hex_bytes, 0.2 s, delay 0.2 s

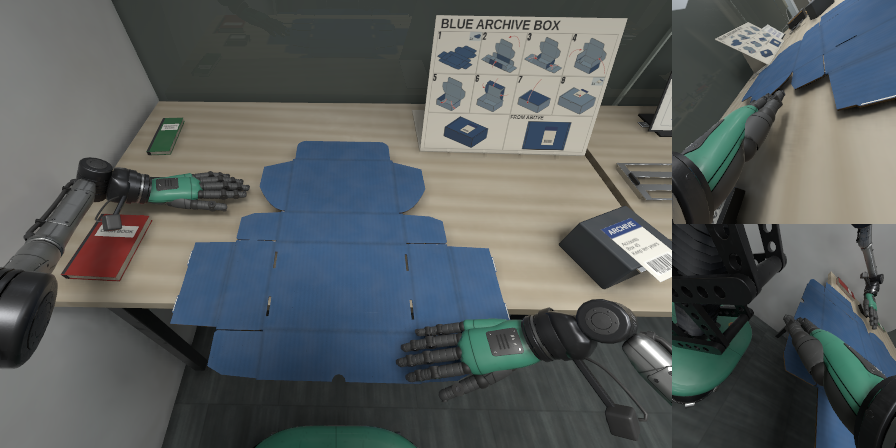R 210 557 125, -6 100 -1, -100 -6 0, 30, tips 55 104 74, 27 143 97, 4 154 101, -18 145 97, -40 121 87. L -288 555 457, 28 95 10, -89 30 -34, 30, tips 56 -104 74, 27 -145 95, 4 -153 102, -17 -144 98, -40 -123 85. Base. Head 0 45. Camera 1292, 0 79 62, 100 0 0

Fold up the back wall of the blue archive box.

800800800800800800B17800800800800800800800800800800800800800800800800800800800800800B09800800800800800800800800800800800800800800800800800800800800
